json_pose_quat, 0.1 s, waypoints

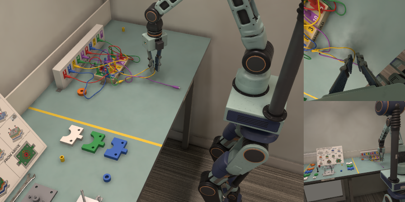R 465 -22 994, 0 0 -100, -61 -79 0, 16. Base. Camera 27 1138 1928, 27 -69 -68, -93 -36 0
{"arm": {"position": [0.465, -0.022, 0.994], "rotation": [0.001, 0.946, -0.324, 0.001], "gripper": 0.016}, "base": [0.000, 0.000, 0.000]}

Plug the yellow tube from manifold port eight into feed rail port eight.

{"arm": {"position": [0.478, -0.019, 1.003], "rotation": [0.004, 0.987, -0.161, -0.001]}}
